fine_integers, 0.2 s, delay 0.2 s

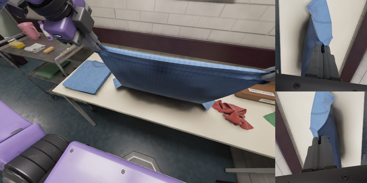R 374 -223 405, 53 0 -85, -85 0 -53, 4. L 375 239 404, 52 0 -85, 85 0 52, 4. Base. Head 17 52. Camera 122 23 556, 59 18 -78, 29 -96 0
37443,-22346,40521,-19108,19071,-5443,362,37511,23930,40365,19092,19083,5360,441,0,0,0,2989,8994

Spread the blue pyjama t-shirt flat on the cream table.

36408,-22302,48651,-18166,18112,-6740,0,36434,23907,48598,18151,18113,6632,0,-6,0,4,2986,8994
